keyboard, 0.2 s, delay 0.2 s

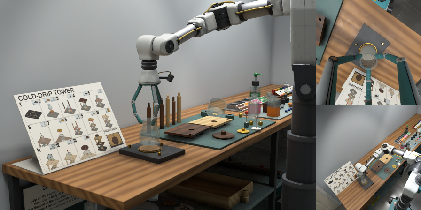R -33 380 1662, 0 100 0, -59 0 -81, 47, tips 0 -28 198, 25 15 199, -27 17 199. Base. Camera 518, 0 19 98, 100 0 0

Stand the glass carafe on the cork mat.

> f1 w1 x15
